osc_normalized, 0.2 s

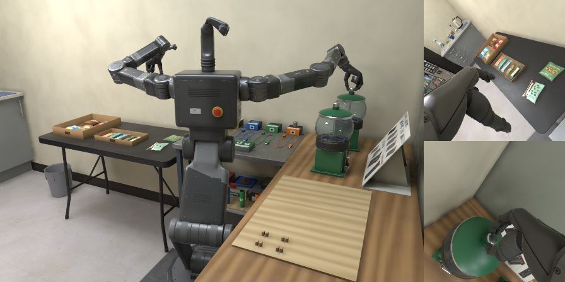R 477 -701 345, 0 0 -100, -3 -100 0, 23, tips 15 26 124, 23 64 126, 5 64 125, -10 43 56, -22 42 51. L 427 428 404, 0 0 -100, -54 -84 0, 96, tips 15 12 123, 24 -104 125, 6 -106 125, -10 -40 66, -21 -39 60. Base. Camera -1524 -365 718, 92 22 -33, 22 -98 -2

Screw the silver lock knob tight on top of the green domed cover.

[0.002, -0.003, -0.001, -0.002, 0.001, 0.389, 0.49, 0.000, -0.018, 0.001, 0.001, 0.009, 0.001, 0.000, 0.008, 0.001, 0.000, 0.000, 0.000, 0.000, 0.000, 0.000, 0.001, 0.002, -0.001, 0.000, 0.000, 0.000, -1.00, 0.000, 0.000, 0.000, 0.000, 0.000, 0.000, 0.000, 0.000, 0.000, 0.000, 0.000, 0.000, 0.000, 0.000, 0.000, 0.000, 0.000, 0.000]
